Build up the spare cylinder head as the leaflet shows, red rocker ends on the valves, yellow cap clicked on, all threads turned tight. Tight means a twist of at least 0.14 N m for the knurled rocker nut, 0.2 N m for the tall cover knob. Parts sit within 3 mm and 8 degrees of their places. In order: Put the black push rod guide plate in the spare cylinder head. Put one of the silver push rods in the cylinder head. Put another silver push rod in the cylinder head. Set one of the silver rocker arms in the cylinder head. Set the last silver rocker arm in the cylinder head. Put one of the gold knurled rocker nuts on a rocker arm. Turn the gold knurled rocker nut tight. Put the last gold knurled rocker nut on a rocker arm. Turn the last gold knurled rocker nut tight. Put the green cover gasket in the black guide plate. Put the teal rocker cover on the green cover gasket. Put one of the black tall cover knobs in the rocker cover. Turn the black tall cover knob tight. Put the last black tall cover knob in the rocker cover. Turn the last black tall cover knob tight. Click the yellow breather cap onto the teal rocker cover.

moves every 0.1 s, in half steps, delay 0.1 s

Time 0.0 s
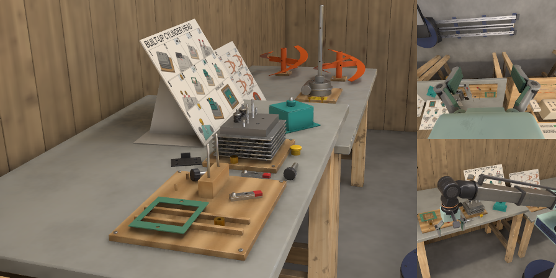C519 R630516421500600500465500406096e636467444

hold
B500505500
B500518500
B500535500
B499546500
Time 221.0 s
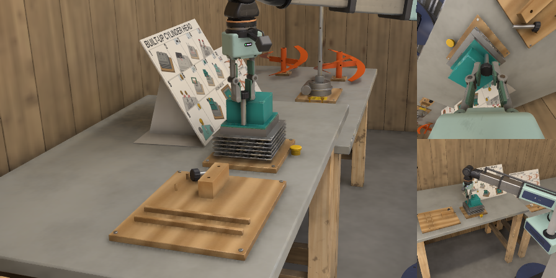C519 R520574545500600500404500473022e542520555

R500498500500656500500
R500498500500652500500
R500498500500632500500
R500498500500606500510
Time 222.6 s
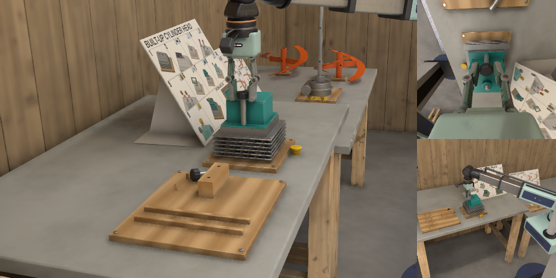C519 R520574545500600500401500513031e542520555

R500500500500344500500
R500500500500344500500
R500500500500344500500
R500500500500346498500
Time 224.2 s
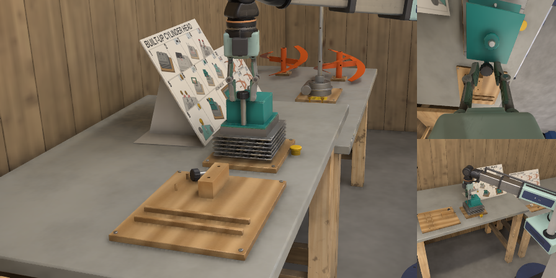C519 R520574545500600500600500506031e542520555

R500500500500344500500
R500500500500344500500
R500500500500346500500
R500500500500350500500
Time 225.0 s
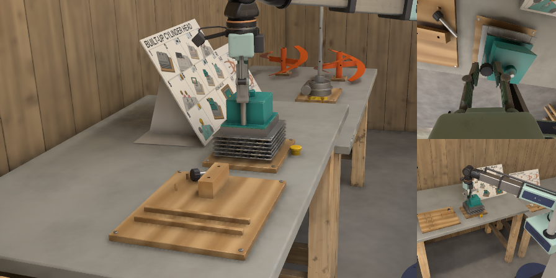C519 R520574545500600500499500600031e542520555

hold
R500500500500494500469
hold
hold
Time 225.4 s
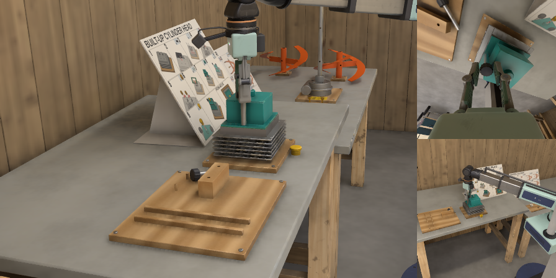C519 R520574545500600500488500599030e542520555

hold
hold
hold
R500500500500518500500
R500500500500538500500
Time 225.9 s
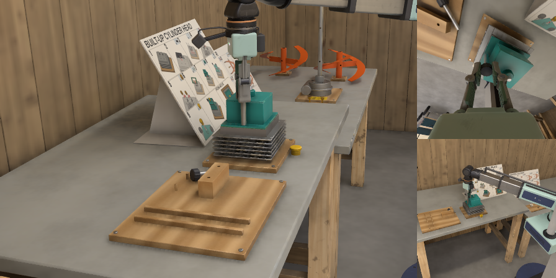C519 R520574545500600500489500599022e542520555

R500500500500576500500
R500500500500610500500
R500500500500636500500
R500500500500648500500
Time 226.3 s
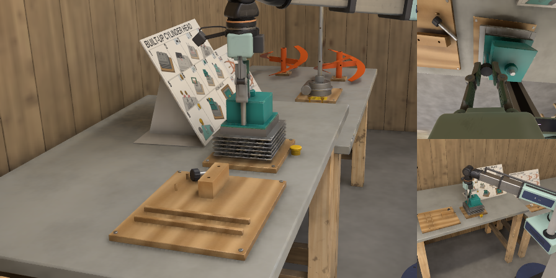C519 R520574545500600500538500593022e542520555

R500500500500654500500
R500500500500654500500
R500500500500656500500
R500500500500656500500
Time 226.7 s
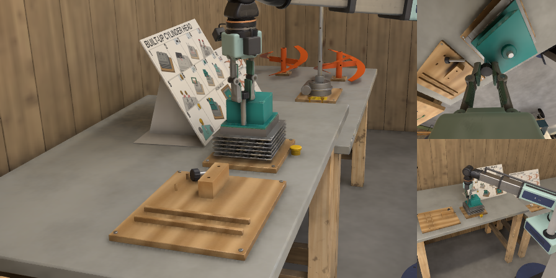C519 R520574545500600500594500535022e542520555

R500500500500656500500
R500500500500654500500
R500500500500654500500
R500500500500656500500
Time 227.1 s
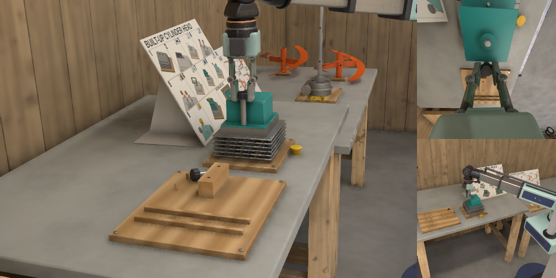C519 R520574545500600500589500454022e542520555

R500500500500656500500
R500500500500656500500
R500500500500656500500
R500500500500656500500
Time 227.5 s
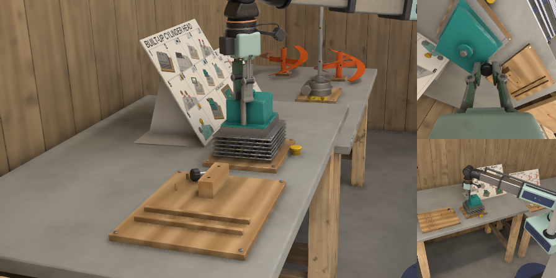C519 R520574545500600500536500407022e542520555

R500500500500654500500
R500500500500654500500
R500500500500654500500
R500500500500656500500
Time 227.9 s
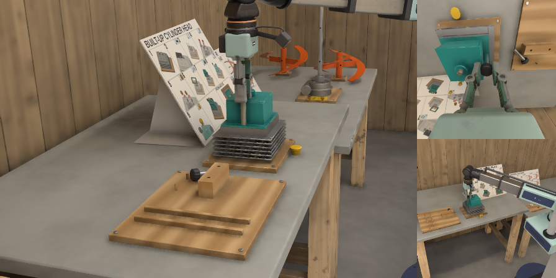C519 R520574545500600500446500416022e542520555

R500498500500656500500
R500498500500656498500
R500498500500656498500
R500498500500656498500
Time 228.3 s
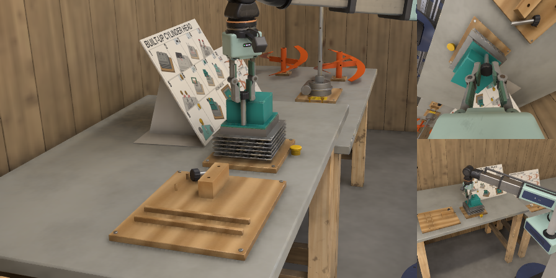C519 R520574545500600500401500484022e543520555

R500498500500656498500
R500498500500652500500
R500498500500632500500
R500498500500606500510
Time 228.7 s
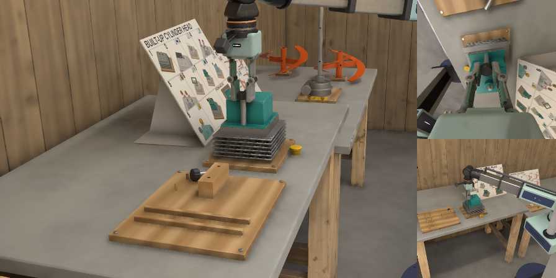C519 R520574545500600500420500560022e542520555

R500498500500568500509
hold
hold
hold
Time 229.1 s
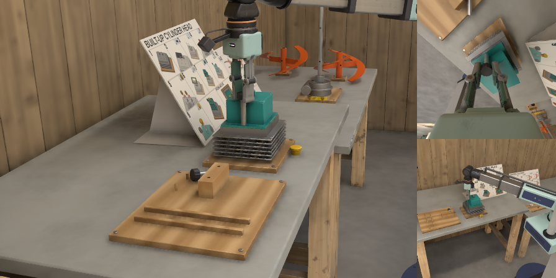C519 R520574545500600500441500581023e542520555

hold
R500500500500498500500
R500502500500484500500
R500502500500464500500
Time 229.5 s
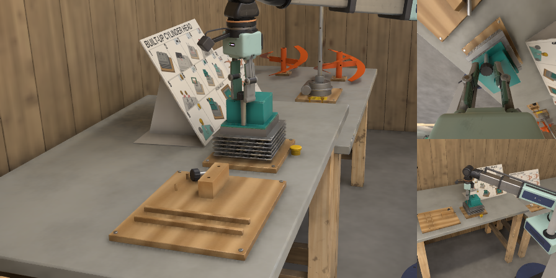C519 R520574545500600500441500581031e542520555

R500502500500428500500
R500502500500394500500
R500500500500368500500
R500500500500356500500
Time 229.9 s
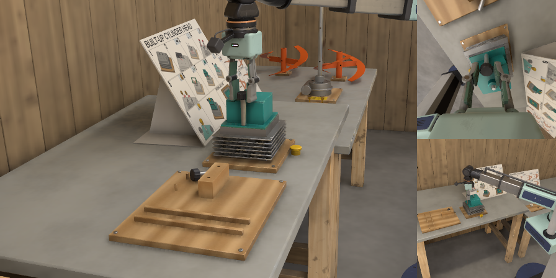C519 R520574545500600500414500552031e542520555

R500500500500352500500
R500500500500352500500
R500500500500352500500
R500500500500352500500
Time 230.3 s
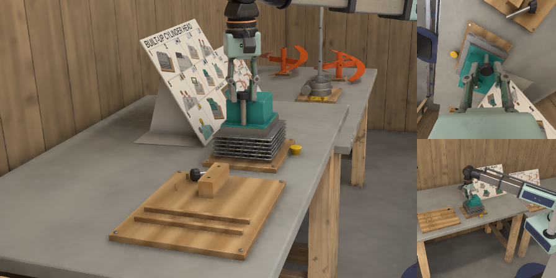C519 R520574545500600500406500466031e542520555

R500500500500350500500
R500500500500350500500
R500500500500350500500
R500500500500350500500
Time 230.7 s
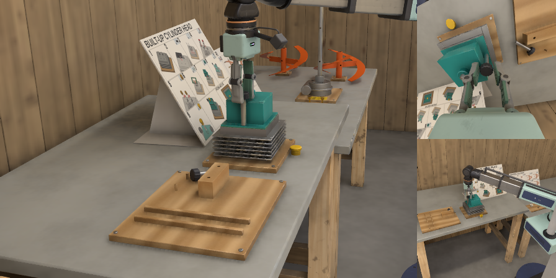C519 R520574545500600500459500409031e542520555

R500500500500350500500
R500500500500350500500
R500500500500352500500
R500500500500352500500
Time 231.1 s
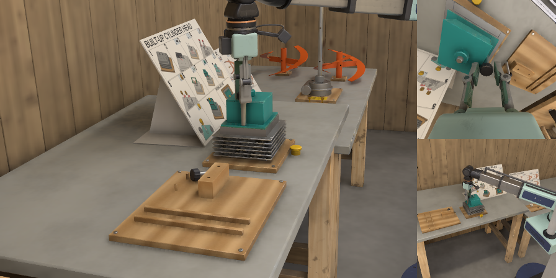C519 R520574545500600500528500404031e542520555

R500500500500352500500
R500500500500350500500
R500500500500350500500
R500500500500350500500
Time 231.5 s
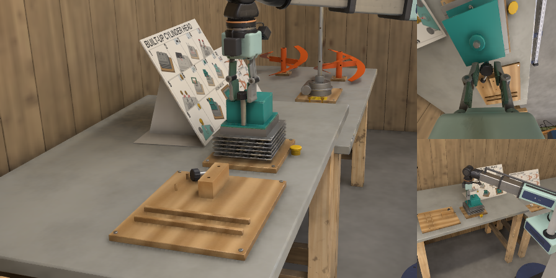C519 R520574545500600500593500462031e542520555

R500500500500350500500
R500500500500350500500
R500500500500350500500
R500500500500352500500
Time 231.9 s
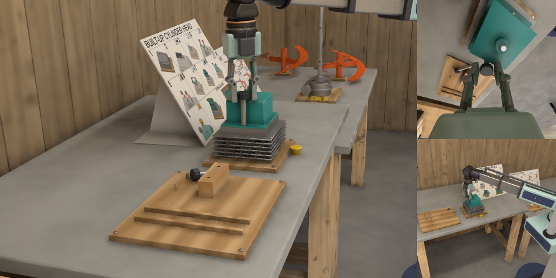C519 R520574545500600500595500531031e542520555

R500500500500352500500
R500500500500354500500
R500500500500372500500
R500500500498398500500
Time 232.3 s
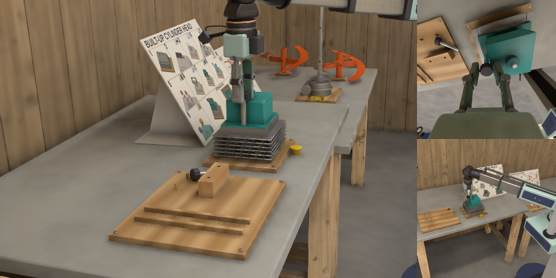C519 R520574545500600500537499593031e542520555

R500500500498434500500
hold
R500500500500486500500
R500500500500496500469
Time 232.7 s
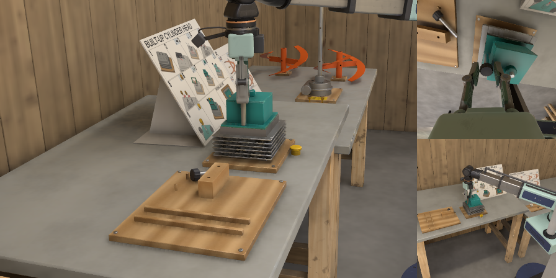C519 R520574545500600500510500600031e542520555

hold
hold
hold
hold
